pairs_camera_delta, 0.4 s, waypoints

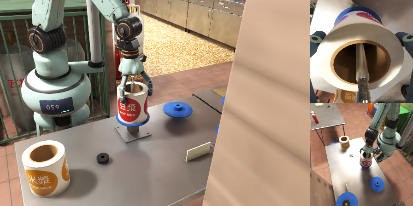R -86 -39 985, 1 88 48, 53 40 -75, 116, tips 0 -67 147, 55 32 147, -58 33 147. Camera 659, 4 -86 -51

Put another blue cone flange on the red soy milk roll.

position x=+10 y=-57 z=-27 rotation rx=-0.1 ry=-0.8 rz=-1.7 grip=+26 thumb thumb_x=+0 thumb_y=-11 thumb_z=+0 index index_x=+12 index_y=+7 index_z=+0 middle middle_x=-11 middle_y=+6 middle_z=+0
